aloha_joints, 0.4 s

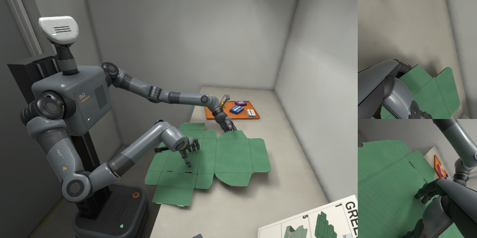R joints 33 33 -31 105 65 -71 -50, 588 -44 881, 33 6 -94, -3 100 5, 79, tips 17 -1 124, 28 94 125, 6 95 125, -17 95 121. L joints 46 29 -24 65 74 -50 102, 787 114 926, 32 -95 -5, -50 -21 84, 72, tips 17 -2 123, 28 -91 125, 6 -91 125, -17 -91 121. Torso joints 621. Base. Camera 677 -671 1483, -18 83 -53, 98 20 -3
[0.806, 0.507, -0.423, 1.130, 1.292, -0.877, 1.780, 0.75, 0.017, -0.002, 0.123, 0.028, -0.091, 0.125, 0.006, -0.091, 0.125, -0.017, -0.091, 0.121, 0.583, 0.569, -0.535, 1.827, 1.127, -1.234, -0.876, 0.83, 0.017, -0.001, 0.124, 0.028, 0.094, 0.125, 0.006, 0.095, 0.125, -0.017, 0.095, 0.121, 0.621, 0.000, 0.000, 0.000]

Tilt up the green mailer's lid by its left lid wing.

[0.770, 0.553, -0.395, 1.220, 1.371, -0.874, 1.708, 0.75, 0.017, -0.002, 0.123, 0.027, -0.091, 0.124, 0.006, -0.090, 0.125, -0.017, -0.091, 0.121, 0.553, 0.554, -0.563, 1.780, 1.106, -1.175, -0.927, 0.83, 0.017, -0.001, 0.124, 0.028, 0.094, 0.125, 0.006, 0.094, 0.125, -0.017, 0.095, 0.121, 0.621, 0.000, 0.000, 0.000]
